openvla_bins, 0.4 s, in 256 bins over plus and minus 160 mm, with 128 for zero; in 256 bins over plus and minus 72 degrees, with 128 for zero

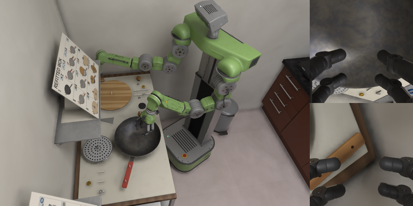R -505 -228 1718, -54 40 74, -81 -50 -32, 43, tips 18 -31 132, 18 28 130, -18 28 131, -18 -28 130. L -76 171 1364, -32 78 55, 66 59 -46, 39, tips 18 27 147, 18 -28 147, -18 -27 146, -18 27 147. Base. Camera 1327, 2 -63 -78

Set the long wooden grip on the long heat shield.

127 130 137 148 107 88 88 128 128 128 128 129 128 128 129 128 128 127 128 128 128 128 128 128 128 79 128 128 128 128 128 128 128 128 128 128 128 128 128 128 128
